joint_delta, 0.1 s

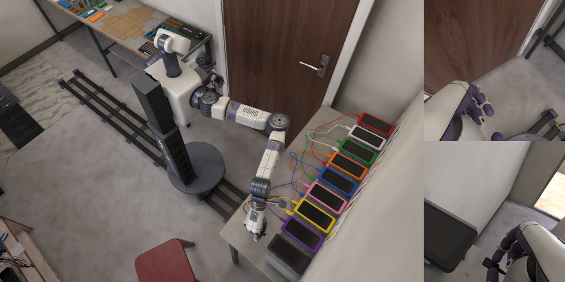R joints 82 64 95 93 -76 -50 14, -180 -783 920, 4 -34 -94, -98 -21 3, 2, tips 18 34 107, 18 57 108, 6 45 64, -10 42 58, -22 42 52. L joints 15 27 -27 126 52 -96 54, 365 64 782, -51 -44 -74, -86 21 46, 14, tips 17 -26 106, 17 -67 108, 7 -43 74, -10 -40 66, -21 -39 60. Torso joints 604. Base. Camera -444 -924 2104, 31 45 -84, 72 -69 -10

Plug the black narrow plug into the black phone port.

R492513498453453492538498t500503499i500496498m500500500r500501500l500500500 L500500500500500500500501t500501501i500500500m500500500r500500500l501500499 B500500500
